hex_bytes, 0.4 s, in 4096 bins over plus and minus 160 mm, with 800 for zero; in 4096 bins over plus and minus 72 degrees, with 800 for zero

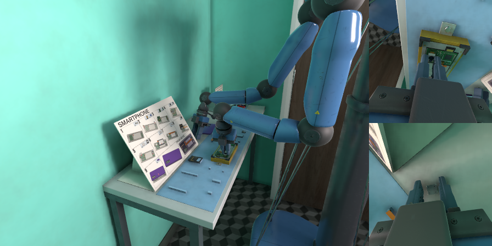R 40 511 1099, -30 93 -21, -59 0 81, 32. L 167 479 854, 14 95 28, -90 0 44, 11. Base. Camera 1309, -2 36 93, 100 5 0

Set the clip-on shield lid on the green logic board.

7F180682A8048017FDD2580A80281F800800800EEA800800800
